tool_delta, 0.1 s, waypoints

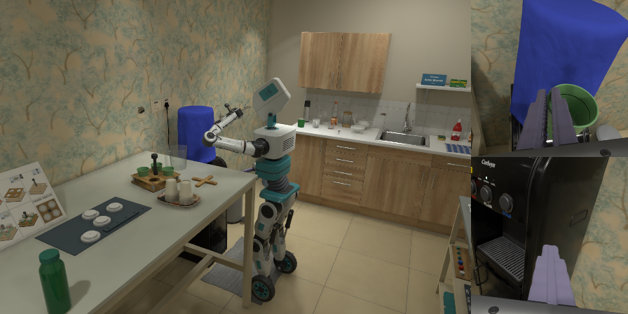R 68 1143 2756, -95 28 -12, -13 0 99, 0. L -135 619 2432, -62 45 65, 56 -33 76, 7. Base. Camera 1920, 1 34 94, 100 -2 0

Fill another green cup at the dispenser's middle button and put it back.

R500500500501500501501 L470559530492497504493
